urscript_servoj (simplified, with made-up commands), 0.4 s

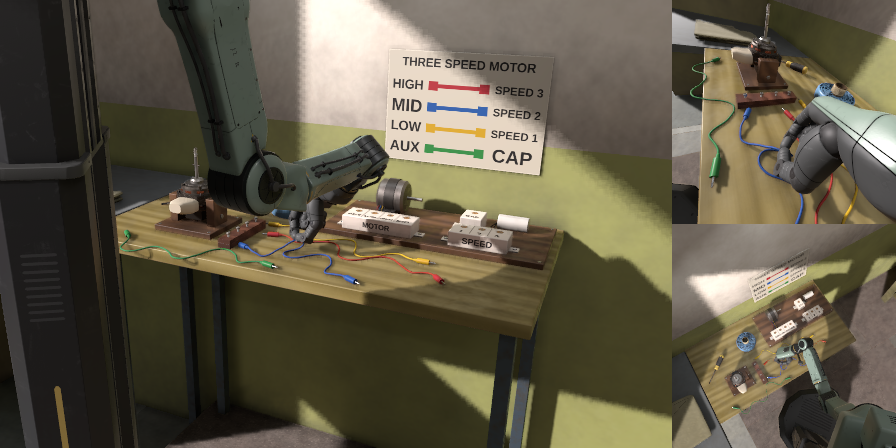R joints -44 8 85 41 -89 -53, 268 395 825, -34 -9 -94, -24 97 0, 0, tips 23 47 129, 25 63 132, 8 55 76, -14 51 67. Torso joints 741. Base. Camera 99 -926 1330, 18 93 -33, 98 -18 2
servoj([-0.7628, 0.1336, 1.4770, 0.7213, -1.5474, -0.9270])
rq_move(255)
set_thumb([0.023, 0.047, 0.129])
set_index([0.025, 0.063, 0.132])
set_middle([0.008, 0.055, 0.076])
set_ring([-0.014, 0.051, 0.067])
set_torso([0.741])
set_base([0.000, 0.000, 0.0000])

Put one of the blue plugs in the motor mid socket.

servoj([-0.7340, 0.1660, 1.3740, 0.7218, -1.5184, -1.0143])
set_thumb([0.023, 0.054, 0.126])
set_index([0.026, 0.056, 0.127])
set_ring([-0.014, 0.051, 0.068])
set_base([0.000, 0.000, -0.0001])
